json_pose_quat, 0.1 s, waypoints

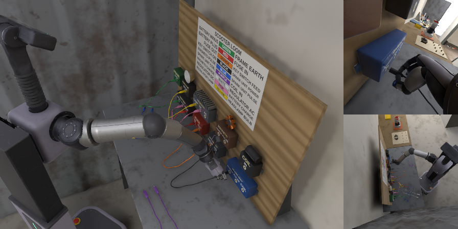R 416 -619 67, 37 -31 -88, -63 -78 1, 2, tips 14 27 90, 16 46 91, 5 37 53, -9 36 46. Base. Camera -340 -833 1062, 64 41 -65, 54 -84 0
{"arm": {"position": [0.416, -0.619, 0.067], "rotation": [0.086, 0.914, -0.321, 0.232], "gripper": 0.002, "thumb": [0.014, 0.027, 0.090], "index": [0.016, 0.046, 0.091], "middle": [0.005, 0.037, 0.053], "ring": [-0.009, 0.036, 0.046]}, "base": [0.000, 0.000, 0.000]}

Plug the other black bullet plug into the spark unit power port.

{"arm": {"position": [0.419, -0.619, 0.069], "rotation": [0.111, 0.893, -0.314, 0.302], "gripper": 0.000, "thumb": [0.018, 0.051, 0.076], "index": [0.021, 0.025, 0.074], "ring": [-0.008, 0.036, 0.047]}}
